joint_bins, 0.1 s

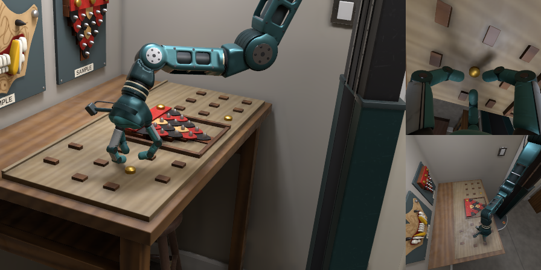R joints -18 15 78 28 -64 133, 483 184 52, 0 0 -100, -50 -86 0, 38, tips 0 -27 137, 23 13 136, -23 14 136. Torso joints 829. Base. Camera 336 1295 601, -2 -92 -39, -100 -1 7

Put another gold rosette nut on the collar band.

128 128 125 129 131 126 65 128 128 128 128 128 128 128 128 128 128 128 128 128
